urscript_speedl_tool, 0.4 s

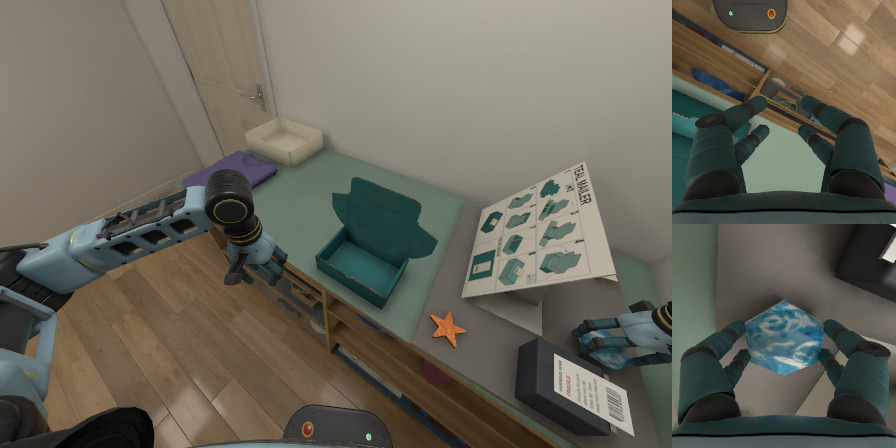R 606 554 144, 0 100 0, -97 0 24, 78, tips 19 -47 131, 19 48 131, -19 47 131, -19 -47 131. L -165 444 266, -1 100 0, -100 0 9, 34, tips 19 25 131, 19 -25 131, -19 -25 131, -19 25 131. Base. Camera 615, 0 73 68, 100 0 0

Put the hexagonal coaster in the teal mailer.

speedl(in_tool([0.105, 0.097, -0.178, 0.00, 0.02, 0.14]), a=5) # right
rq_move(110) # right
set_thumb([0.000, 0.000, 0.000]) # right
set_index([0.000, 0.000, 0.000]) # right
set_middle([0.000, 0.000, 0.000]) # right
set_ring([0.000, 0.000, 0.000]) # right
speedl(in_tool([0.001, 0.001, 0.000, 0.00, 0.00, 0.00]), a=5) # left
rq_move(178) # left
set_thumb([0.000, 0.000, 0.000]) # left
set_index([0.000, 0.000, 0.000]) # left
set_middle([0.000, 0.000, 0.000]) # left
set_ring([0.000, 0.000, 0.000]) # left
set_base([0.000, 0.000, 0.000])
